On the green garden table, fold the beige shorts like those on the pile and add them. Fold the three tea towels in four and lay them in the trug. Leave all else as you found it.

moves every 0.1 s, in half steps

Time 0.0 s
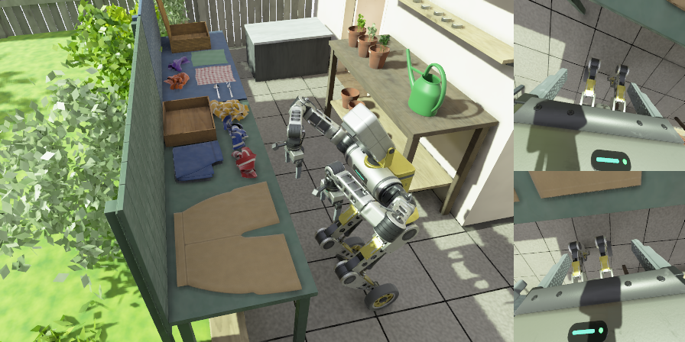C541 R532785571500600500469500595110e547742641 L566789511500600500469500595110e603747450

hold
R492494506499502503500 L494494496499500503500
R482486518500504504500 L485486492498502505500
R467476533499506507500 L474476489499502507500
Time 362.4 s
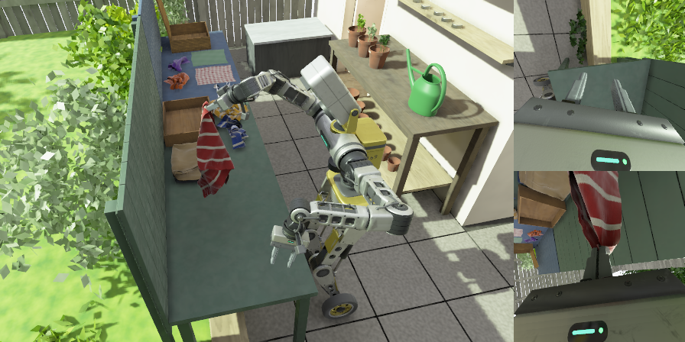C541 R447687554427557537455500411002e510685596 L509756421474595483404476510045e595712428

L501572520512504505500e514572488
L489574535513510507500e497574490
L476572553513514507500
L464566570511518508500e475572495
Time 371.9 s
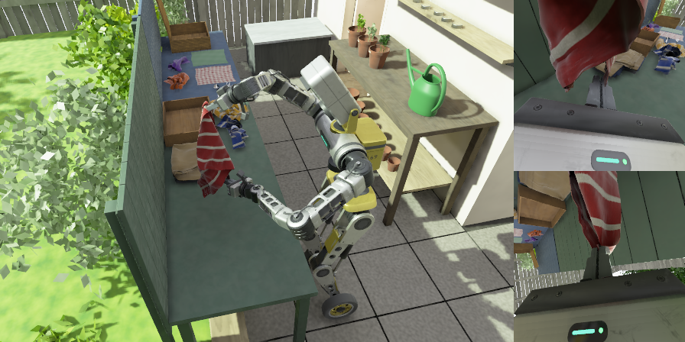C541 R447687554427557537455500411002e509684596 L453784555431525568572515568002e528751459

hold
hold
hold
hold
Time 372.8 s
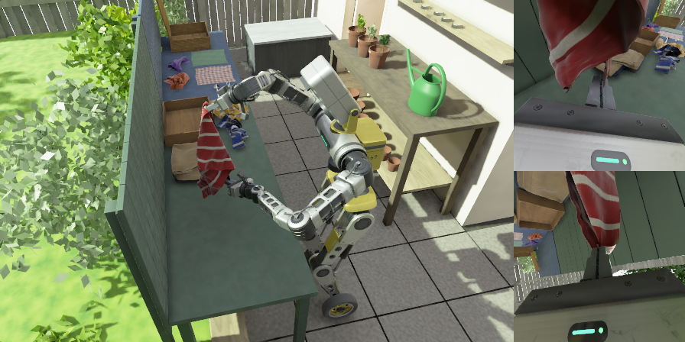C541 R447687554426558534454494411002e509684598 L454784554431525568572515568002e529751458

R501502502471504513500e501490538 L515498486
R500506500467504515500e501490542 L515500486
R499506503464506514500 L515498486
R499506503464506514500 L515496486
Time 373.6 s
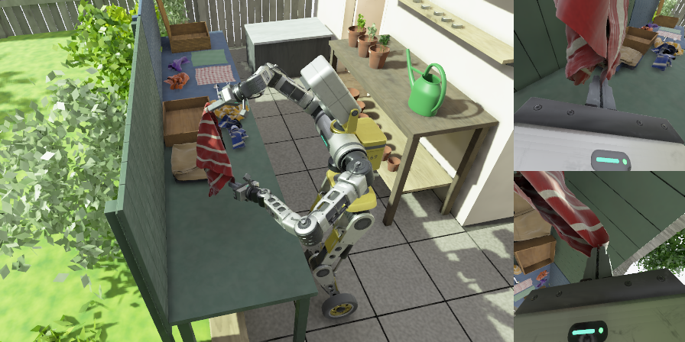C541 R447689555416552513455445430002e507686614 L461783548431525568572515568002e535750451

R497504504467506515500 L513496486
R497506504466506513500 L512496485
R497504504464504514500 L511494486
R496504505465504516500e496514531 L511494486
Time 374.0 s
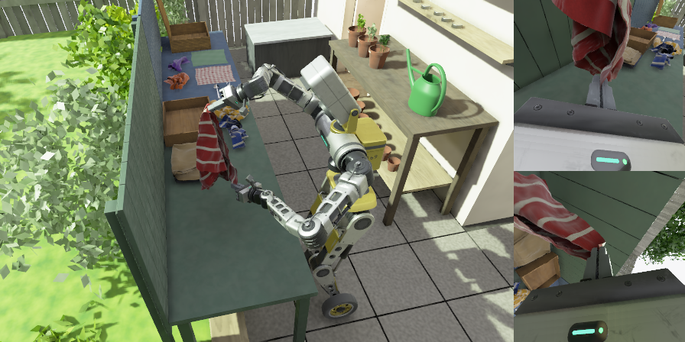C541 R446690556411545503460424448002e505690621 L463782544431525568572515568002e538749448

R496504505467504515500 L511494486
R496506502466500508500e490528528 L511494486499500498500
R496506502466496504500 L508496485498500496500
R497506504465492502500 L509496486495498496500
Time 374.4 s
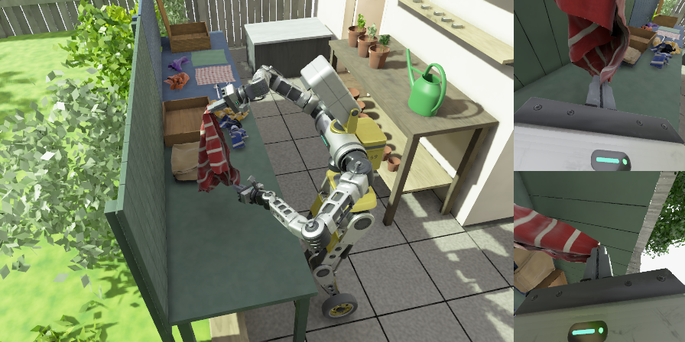C541 R446691556408538493465411470002e503695627 L465781541431526568572515568002e540747445

R499506503466488500500 L511494486495498496500
R496508502465486498500 L511492486497498495500
R496508500465486498500 L509490486496498493500
R496508502465488498500 L509490486496498493500
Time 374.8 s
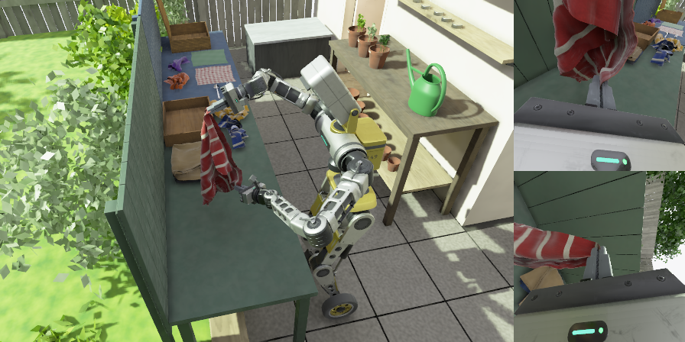C541 R445693557410535475466406490002e503703636 L468779538431531566572514568002e540740443

R496508502465488498500 L508490485496498493500
R496508502465486498500 L508490485496498493500
R495508503465486498500 L509488486495496496500
R495508503465488498500 L509488486495496496500
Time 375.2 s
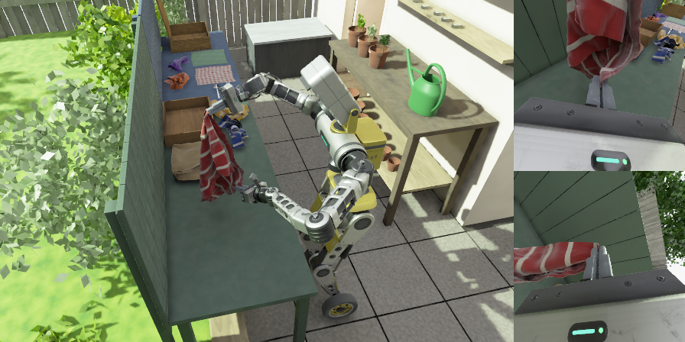C541 R444695557414528458464407512002e503712644 L469776535431536563571513570002e541733441

R496508502465488498500 L509486486496498493500e504458498
R495506503466486500500 L506484486496498493500e504456498
R496506505466486500500 L507484487496498493500e504460500
R496506505465488498500e506554520 L505484488496498493500e504458500
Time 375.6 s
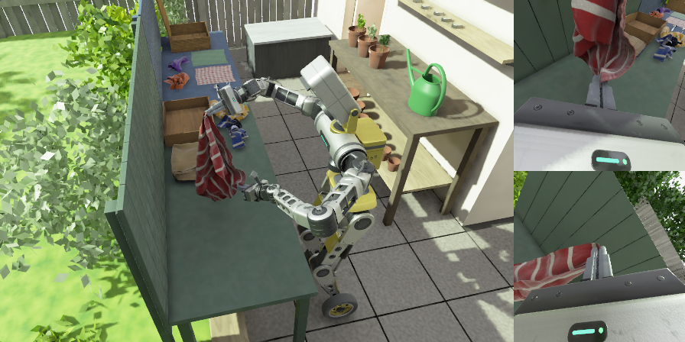C541 R443696558419516444461413531002e505721650 L471773532432541561570511570002e542724440

R496508505467488497500e505564509 L505484488497498495500e506458499
R493508504465486498500e504566507 L505484488497498495500e507458501
R492508506465488498500e505564506 L505484488496498493500e509462500
R494506505472490499500e505554502 L504486491495498496500e506466504
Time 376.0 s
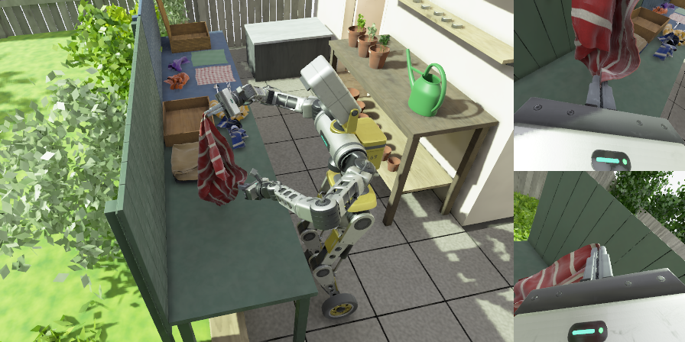C541 R442698559425502434455425548002e506735652 L472770529433545559570510571002e544716441

R496504505481494498500e504538498 L504490494496498497500
R496502502490496498500 L503494496
R500500500496498500500
hold
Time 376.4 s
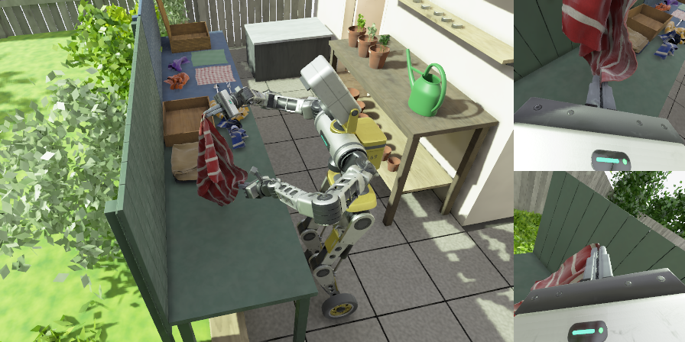C541 R441699559427497431453429553002e506740652 L473768528433547558569510572002e545712441

hold
hold
hold
hold
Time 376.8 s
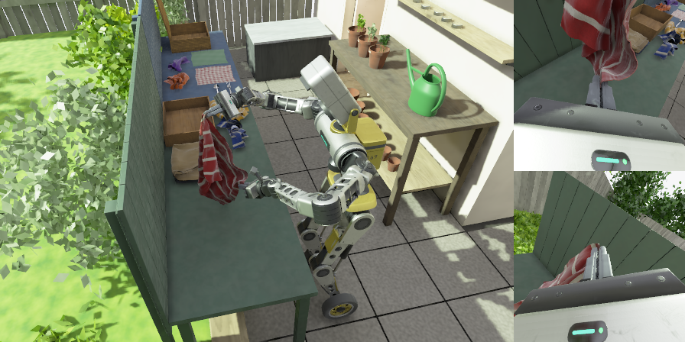C541 R441699559427497431453429553002e506740652 L473768528433547558569510572002e545712441

hold
hold
hold
hold
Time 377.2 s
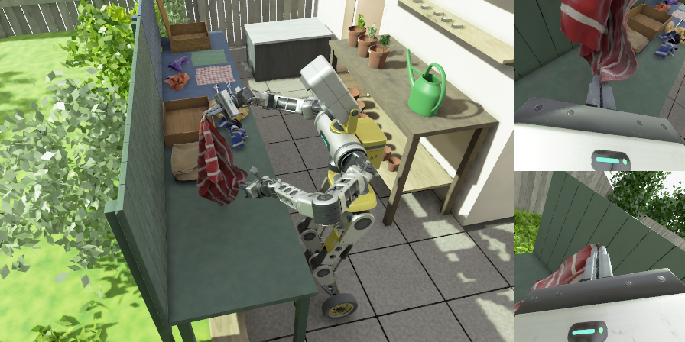C541 R441699559427497431453429553002e506740652 L473768528433547558569510572002e545712441

hold
hold
hold
hold
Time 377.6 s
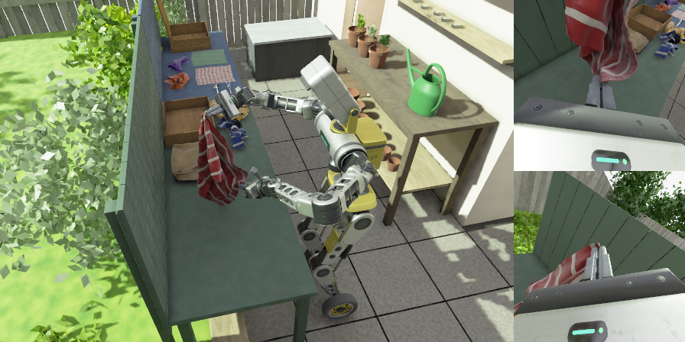C541 R441699559427497431453429553002e506740652 L473768528433547558569510572002e545712441

hold
hold
hold
hold
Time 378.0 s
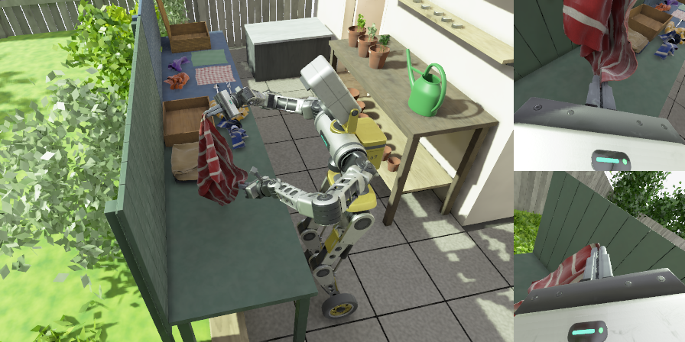C541 R441699559427497431453429553002e506740652 L473768528433547558569510572002e545712441

hold
hold
hold
hold
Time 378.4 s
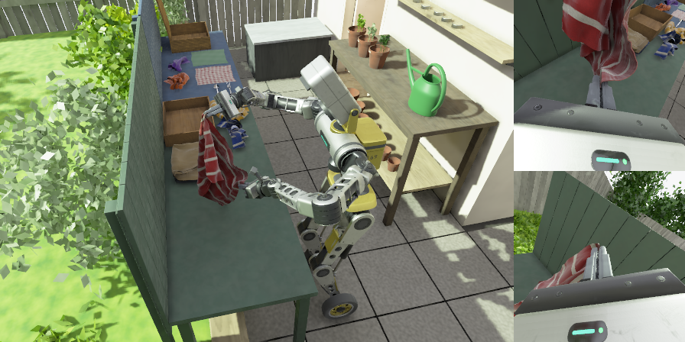C541 R441699559427497431453429553002e506740652 L473768528433547558569510572002e545712441

hold
hold
hold
R513500486494490492500e497508495 L499500498
R527502473485480483500e496510493 L498498496
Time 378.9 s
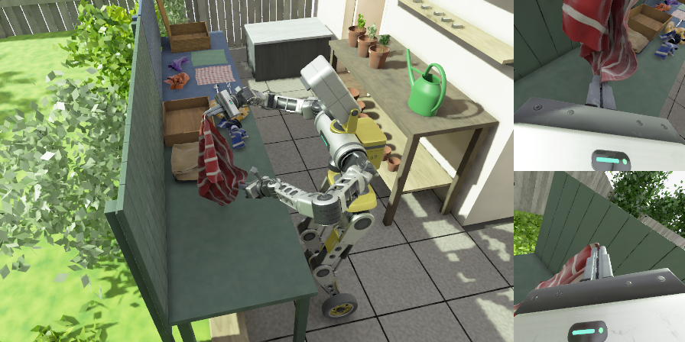C541 R442699558429497429450431553002e506741651 L473768528433547558569510572002e545712441

R534500469483476480500e497508495 L499494494499500498500
R535498471483476480500 L501492493
R536496475481476481500 L500490491497500499500
R535494475481476481500 L498490487496500497500
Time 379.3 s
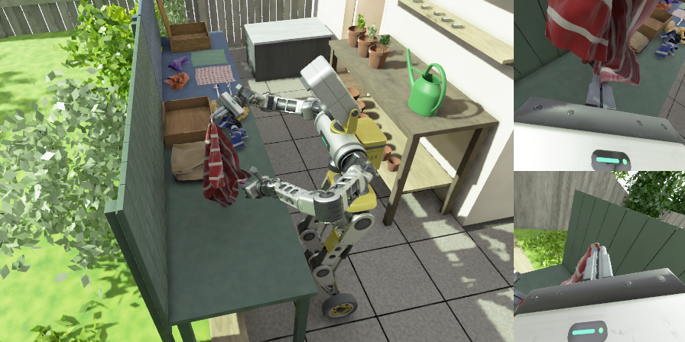C541 R450698552442496419432447551002e506742650 L473767527434548557569510572002e546709441

R534490478480476479500 L496488488495500498500
R533488481480478479500 L498488487495500498500
R532486484480478479500 L499486485494500496500
R533484485480478479500 L498484483
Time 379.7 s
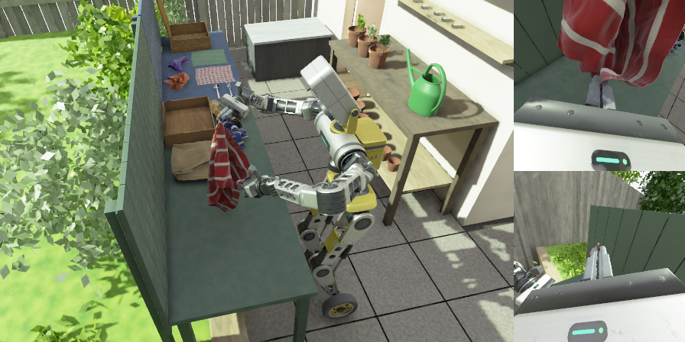C541 R457696548456492411417466544002e505744649 L472764524435552556570512571002e548702443

R530482489480480479500 L498484483495500498500
R530480489479480477500 L498484483494502496500
R529478492479480477500e500498500 L496482484494502496500
R527476495480482479500e507470521 L495482482494500496500
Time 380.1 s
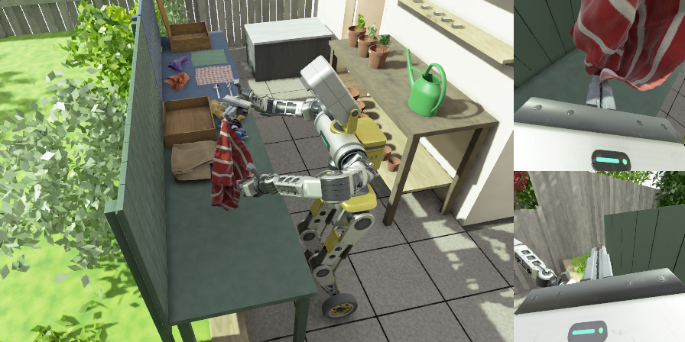C541 R464692545468484407407487534002e505746648 L472760520436555554571513570002e550693447

R522476500480484479500e510462529 L497486481494498496500e513470511
R519478502479484477500e506478517 L498486483495500498500e513484503
R514478502482484478500e503492505 L498486483495500498500e513492498
R513478500482486478500e501496502 L497486486e513494498
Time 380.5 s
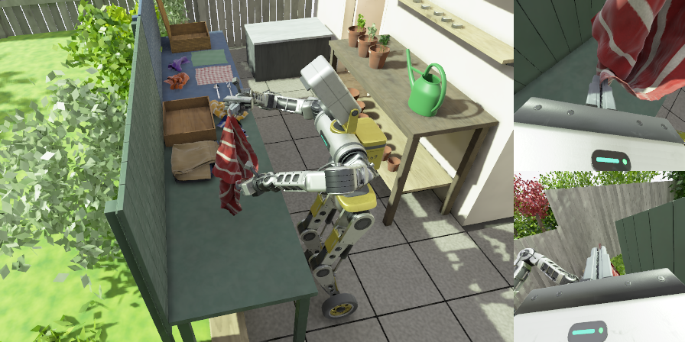C541 R468687546475475406403508523002e506740652 L471757516437558551570515570002e553688448

R513476504480486479500e500498500 L499488489496500497500e510500493
R513476504481486476500 L499488489496502497500e510512484
R511478503482484473500 L499490489496502497500e510518479
R514484502484482472500 L500492491e509520482
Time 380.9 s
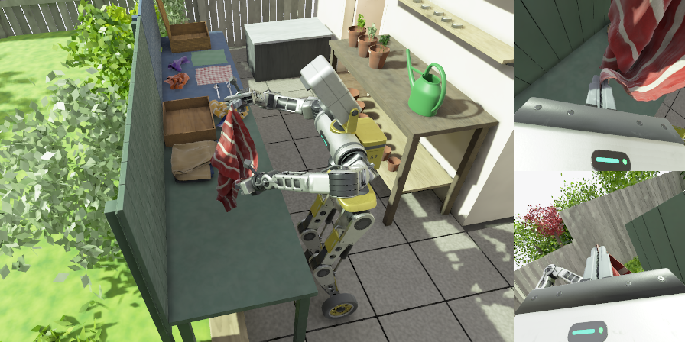C541 R471682546480466408404528511002e506740652 L471754514438561550571515569002e555690445

R513488503488482472500 L499494494497500499500e506518486
R513488503488482472500 L500496496e503516487
R513488503488482472500 Le502512490
R513490503488480472500
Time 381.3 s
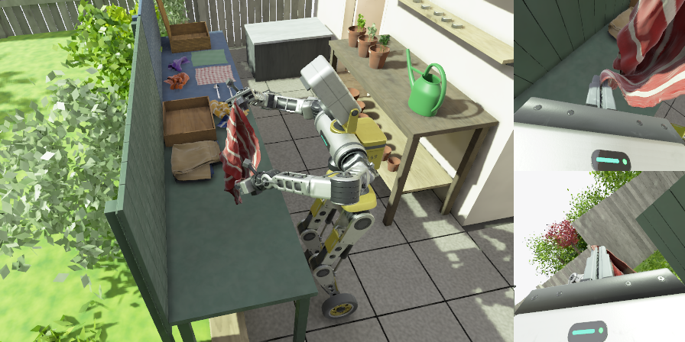C541 R473679547485461409412547495002e506740652 L471754513439561550571516568002e556693443

R511488503488480472500
R511488503490480471500
R511488503490482471500
R510486506488482472500
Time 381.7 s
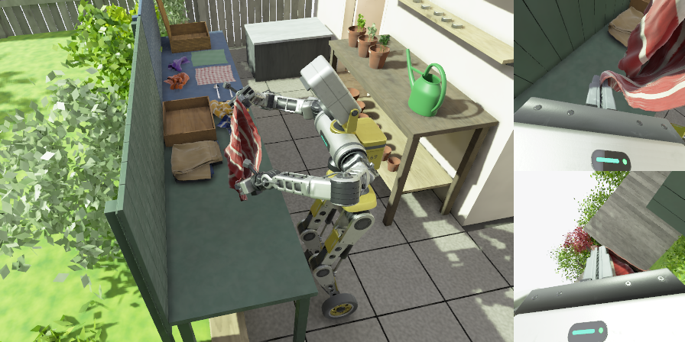C541 R476677548489457410426564478002e506740652 L471754513439561550571516569002e556694443

R507486505488482472500
R505486506490482471500
R504486507490482471500
R504486507488482472500
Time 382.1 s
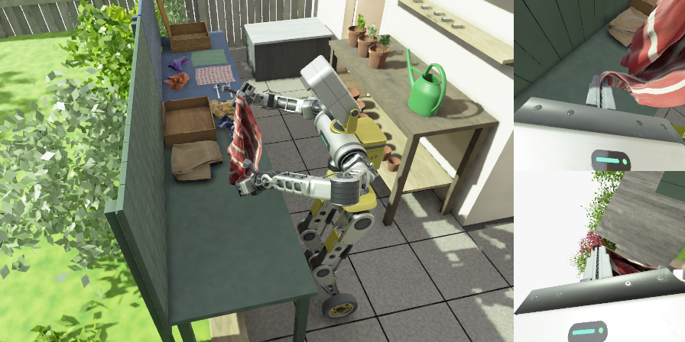C541 R477673549491452413445575464002e506740652 L471754513439561550571516569002e556694443

R502488508488482472500
R502488508490480471500
R502486508490480471500
R502486508490482471500
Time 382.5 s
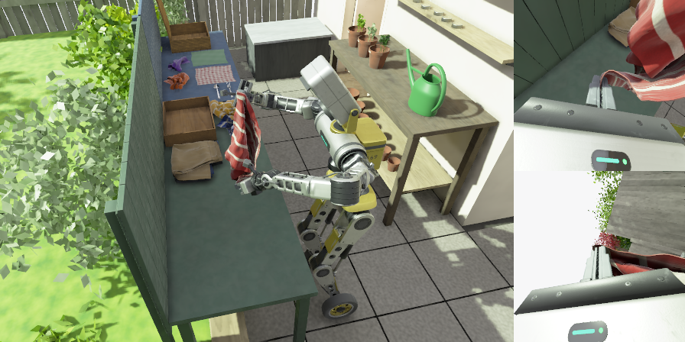C541 R477671551493447416467581451002e506740652 L471754513439561550571516568002e556694443

R499488507490482471500
R497488508488482472500
R488490508490486471500
R477494507491492469500
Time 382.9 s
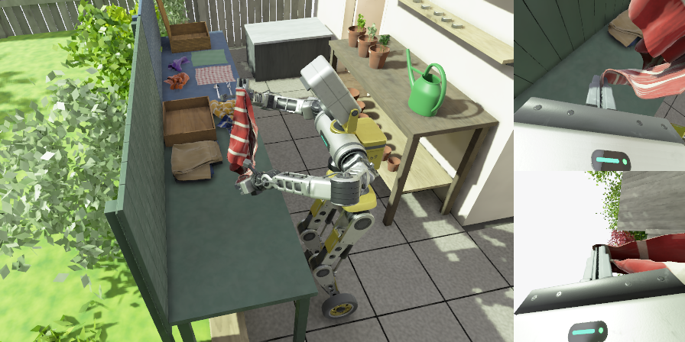C541 R476668552491442419492581442002e506740651 L471754513439561550571516569002e556694443

R465498507493500465500
R455506505495504464500
R453514504500506466500
R454520501502506465500
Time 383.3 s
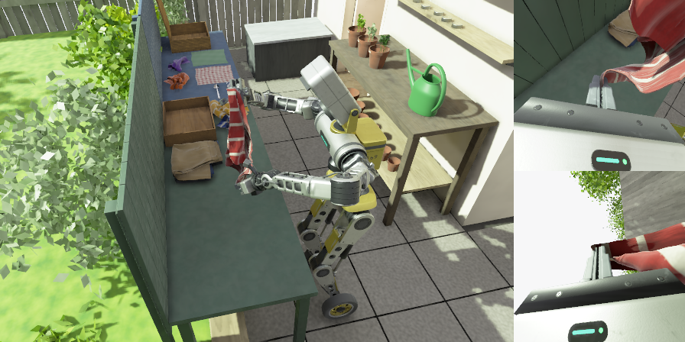C541 R467669554475444421511579440002e506740652 L471754513439561550571516569002e556694443

R459526499505506466500
R461534495507506465500
R463540494510506468500
R467548492518508473500e507472514
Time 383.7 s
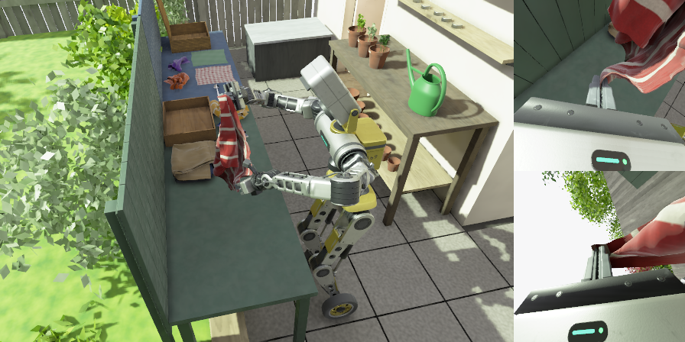C541 R459676553459456420529577443002e507738653 L471754513439561550571516569002e556694443

R470556491525508478500e509466518
R477560490528508481500e511462517 Le500500500
R484562490531504482500e510462515
R495562489532500484500e512460514 L500498500e497488504
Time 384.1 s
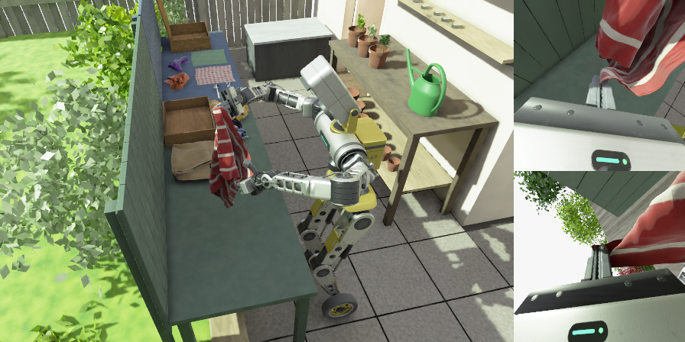C541 R454689551449480416538582457002e509730656 L471753513439561550571516569002e556693443

R499550494524500490500e510468511 Le502504499
R501524497511500495500e505486504
hold
hold
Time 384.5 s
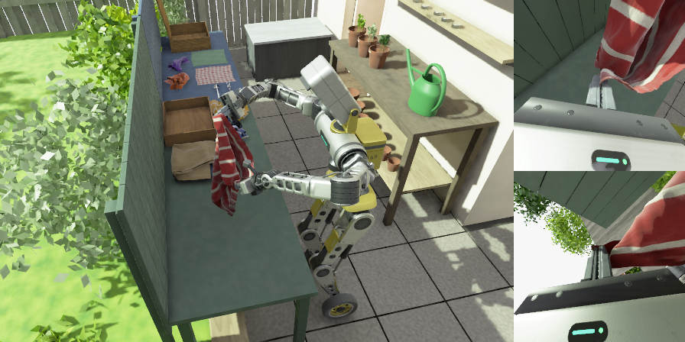C541 R454696550449491414542584466002e510726658 L471753513439561550571516569002e556693443

hold
hold
R499504498507500501500 L501498497497502499500
R500506500515502499500 L502496495492502497500e503512492
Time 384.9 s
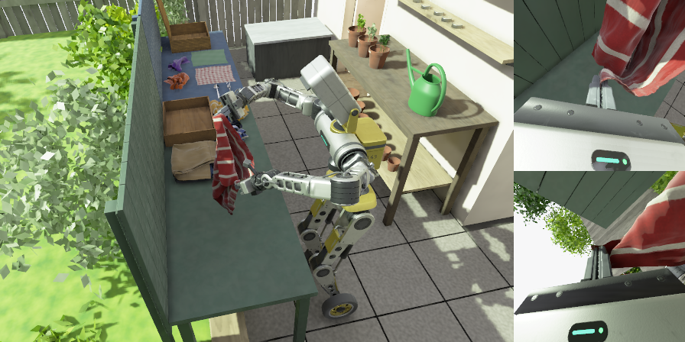C541 R454696550449493414542585468002e510726658 L471753513439562549572516568002e556694442

R498510501524506499500 L504492491489502497500
R501514502530506498500 L506490490488502495500
R502518504532506497500 L507488487487504496500e504504495
R501518506532506497500 L507490487487504496500e504508494
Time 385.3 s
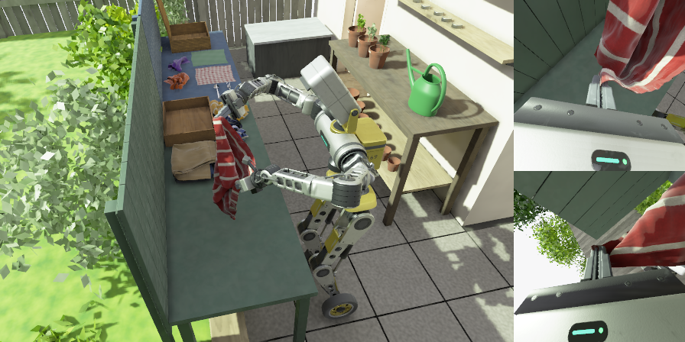C541 R454699550445511417542589484002e510720657 L472751510442568545573520565002e557695441

R500520504532508497500 L508490485487504496500e503506496
R501520506532508497500 L508490485486504494500e503502496
R502520508532506497500 L508490485484504495500e502500499
R502520508533506499500 L509490486487504496500e502502499
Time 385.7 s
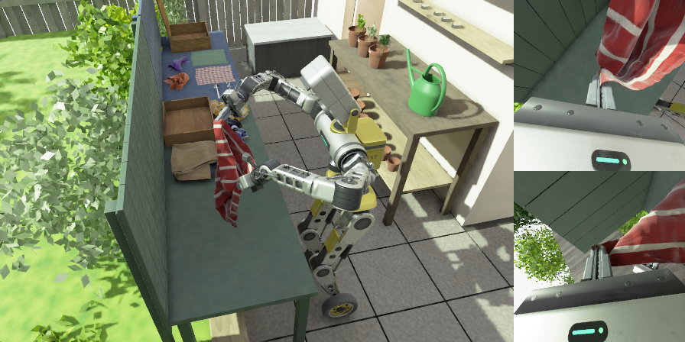C541 R454703552442531425544590503002e510714655 L474749507446575539576523560002e558696440

R504520507533506499500 L511488486487504496500e504502498
R505520509532508497500 L510490484487504496500e502500499
R504520512532508497500 L510490484486504494500e503496501
R504522512532506497500 L511490483486502494500
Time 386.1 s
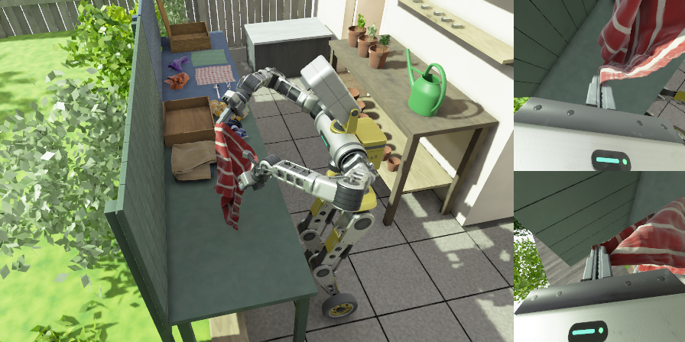C541 R454707554439549438546586522002e509708651 L476747504450580533579526556002e559696440

R505522511532506497500 L511490483485504497500
R505522511532508497500 L511490483487504496500
R505522511532508497500e498470479 L511490481486504494500
R505522513532506497500e500470478 L511490481486504494500
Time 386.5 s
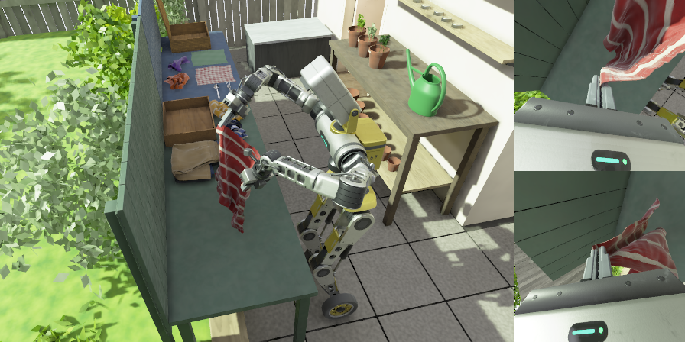C541 R456712556437563454549578539002e508703646 L478745500454585525581529551002e560694441

R507522514532506497500 L513492482486504494500
R509522513529508494500 L513492482486504494500
R510524515522512486500 L512490480484506490500
R513526516519514479500 L514492479481508485500
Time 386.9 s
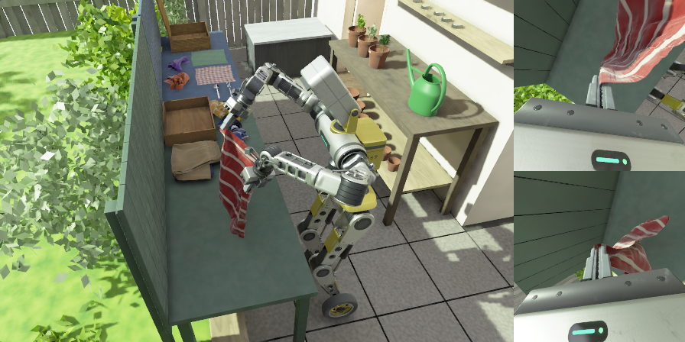C541 R457717559439574473556565551002e507698641 L481743496460590517584530545002e560692442

R517526516517516476500 L516492478480508483500
R521526519516516474500 L518492477480508483500
R526528520514516475500 L519492477481508485500
R527530522515516477500 L519492477481508485500
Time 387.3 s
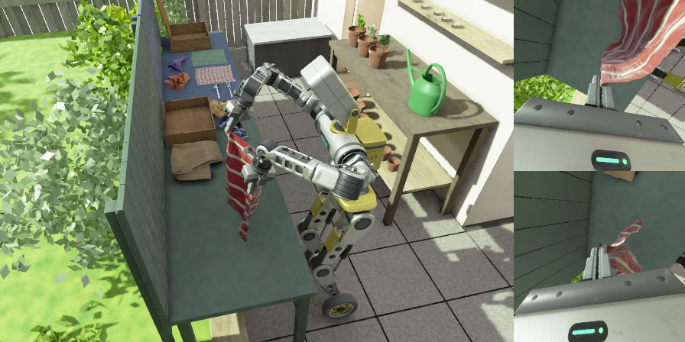C541 R462723563451586489572548550002e506696637 L485741491472596505590525535002e558689445

R530530523515516477500 L520490474480508483500e497480515
R530530523517518476500 L520492474480508483500e498480517
R532532524517518476500 L522492473480508483500
R535532525514516475500e500496491 L522492473480510483500
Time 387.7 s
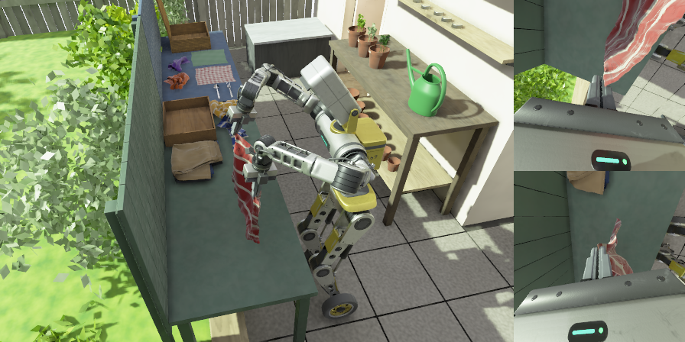C541 R468730568466594505585528544002e505695633 L489739485484598492595518527002e558685448

R536532526514516475500e504490495 L522490473481510485500
R535528525515516477500e505484493 L520490474481508485500
R529524521512512480500e504488494 L518492477485506488500
R521518514509508486500e505490497 L511496483488504490500
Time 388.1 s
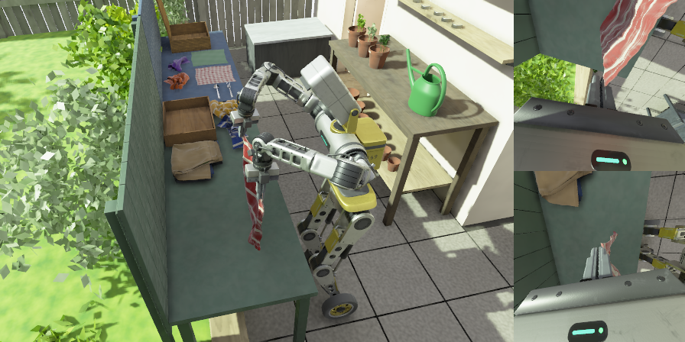C541 R476736573484597517593509537002e506693632 L494737480493598480598511519002e557683450

R511510508505506493500 L507498492
R504502503
hold
hold
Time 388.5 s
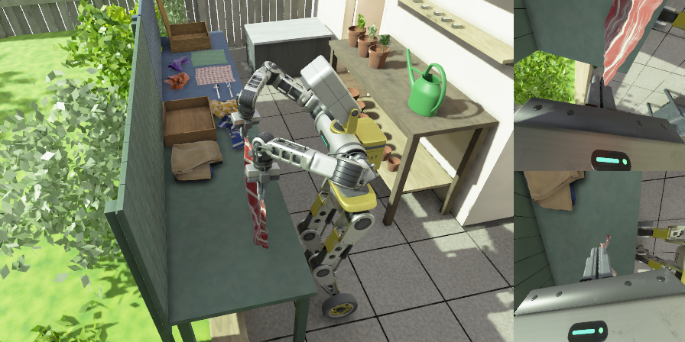C541 R477737575487597520594505534002e507692632 L495737479495597478598509518002e557683450

L500500500
hold
hold
hold
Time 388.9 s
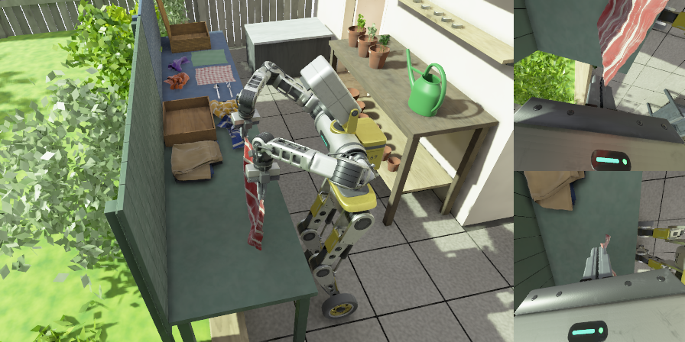C541 R477737575487597520594505534002e507692632 L495737479495597478598509518002e557683450

hold
hold
hold
hold
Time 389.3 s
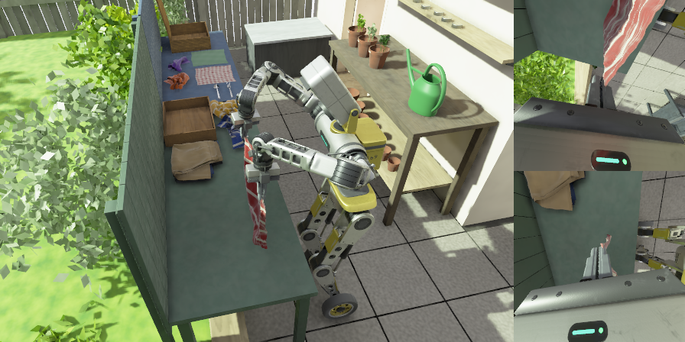C541 R477737575487597520594505534002e507692632 L495737479495597478598509518002e557683450

hold
hold
hold
hold
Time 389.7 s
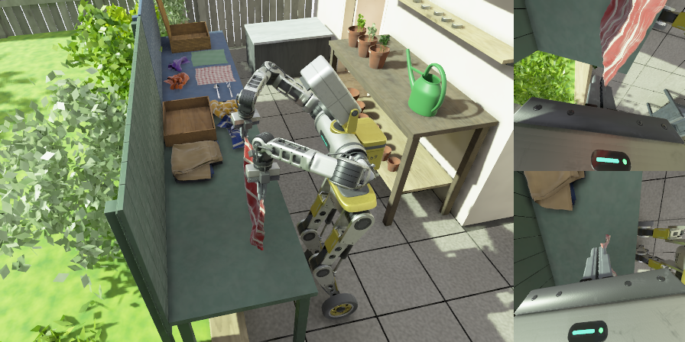C541 R477737575487597520594505534002e507692632 L495737479495597478598509518002e557683450

hold
hold
hold
hold
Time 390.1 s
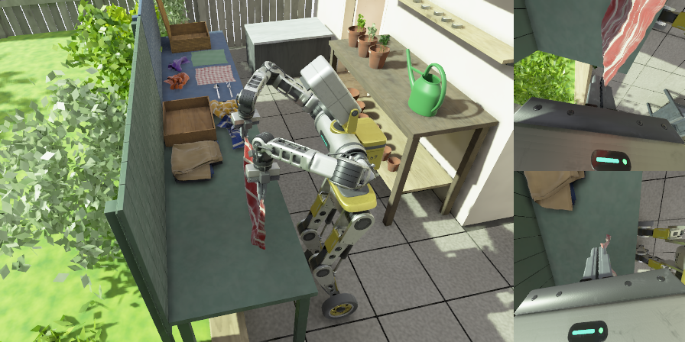C541 R477737575487597520594505534002e507692632 L495737479495597478598509518002e557683450

hold
hold
hold
hold
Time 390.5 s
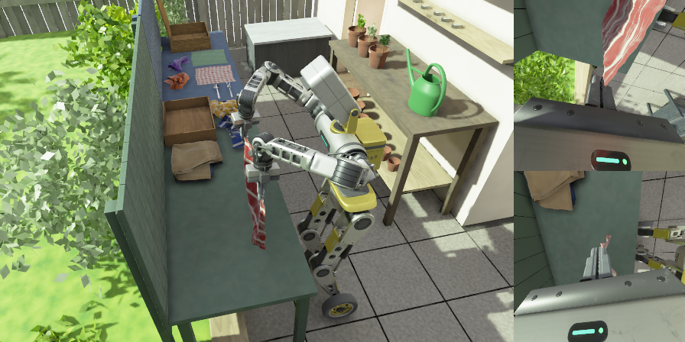C541 R477737575487597520594505534002e507692632 L495737479495597478598509518002e557683450

hold
hold
hold
hold
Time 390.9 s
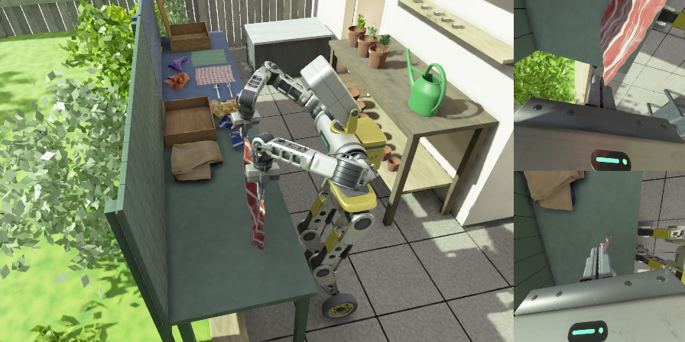C541 R477737575487597520594505534002e507692632 L495737479495597478598509518002e557683450

hold
hold
hold
hold
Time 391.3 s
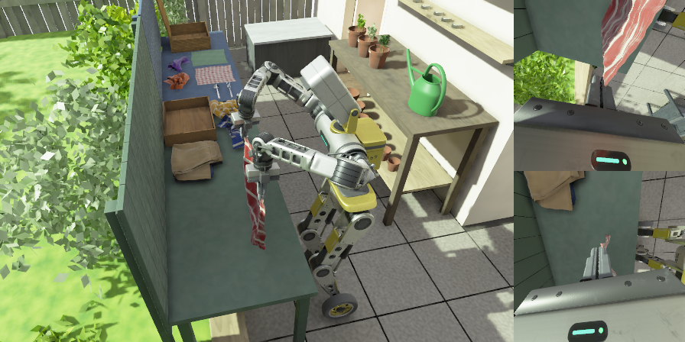C541 R477737575487597520594505534002e507692632 L495737479495597478598509518002e557683450

hold
hold
R504504503501500497500 L504504498499500498500
R507508505503498496500e504492500 L508508498498500496500
R511514508505498497500e508486498 L513514498495500496500
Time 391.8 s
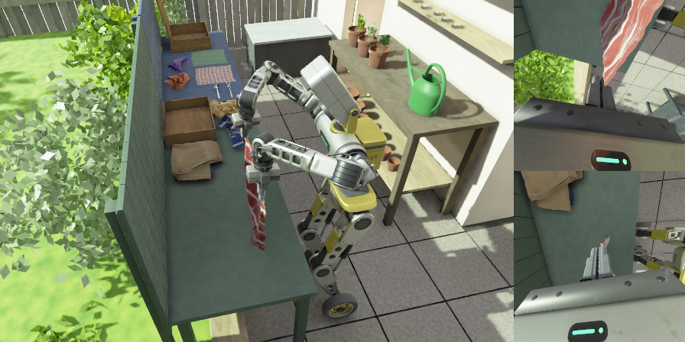C541 R478738575488597521593504535002e507692632 L496738478496597477598508518002e557683450

R514516506507500496500e507488496 L516516496493502495500
R515518508509500495500e504490495 L518518495494502492500
R516518510509498495500e505490497 L516518496494500492500
R516518510507498496500e505490497 L516518496495500494500
